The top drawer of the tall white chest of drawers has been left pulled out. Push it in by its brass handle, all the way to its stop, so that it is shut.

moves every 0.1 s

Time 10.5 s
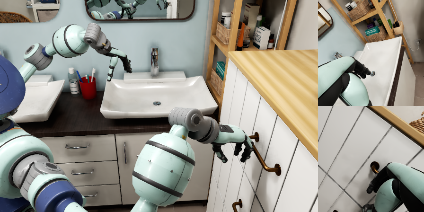C531 R548625390525597507592475528037t515526624i521568625m504587626r488569622e474636327 L456619513500600500435500424096t515512623i521394624m504394625r487393622e366601518

R464501494t500489500i500511500m501520496r500511500
R458499494t500489500i500511500m500497499r500511500
R454499495t500488500i500511500m499490501r500511500
R459500496t500488500i500511500m499491502r500511500
R469500496t500488500i500511500m500501501r500511500
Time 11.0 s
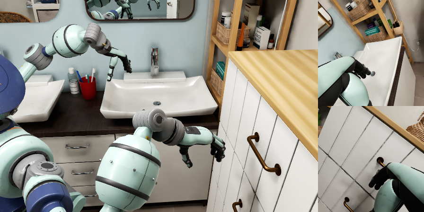C531 R529625388525597506592475529061t515510624i521584625m504588625r488584622e460631316 L456619513500600500435500424096t515512623i521394624m504394625r487393622e366600518

R481500497t500488500i500511500m500507500r500511500
Rt500489500i500511500m500510500r500511500
R498500498t501489500i500507501m500510500r500510500
Rt501490499i500508500m500511500r500511500
Rt500492499i500507499m500508500
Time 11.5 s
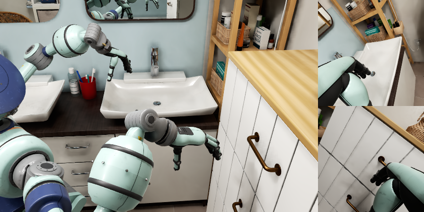C531 R524625387524597506592475529096t515491624i521601626m504603626r487604622e457631314 L456619513500600500435500424096t515512623i521394624m504394625r487393622e366600518

Rt500496499r500505500
Ri500503499
hold
hold
hold
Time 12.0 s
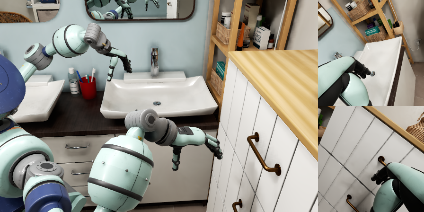C531 R524625387524597506592475529096t515488623i521606624m504606626r487607622e457631314 L456619513500600500435500424096t515512623i521394624m504394625r487393622e366600518

hold
hold
hold
hold
hold
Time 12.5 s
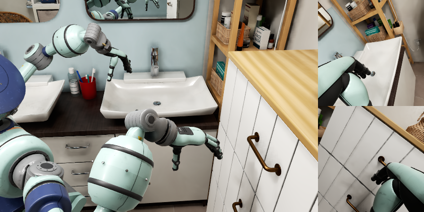C531 R524625387524597506592475529096t515488623i521606624m504606626r487607622e457631314 L456619513500600500435500424096t515512623i521394624m504394625r487393622e366600518

hold
hold
hold
hold
hold
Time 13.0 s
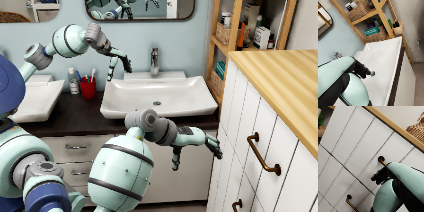C531 R524625387524597506592475529096t515488623i521606624m504606626r487607622e457631314 L456619513500600500435500424096t515512623i521394624m504394625r487393622e366600518

done
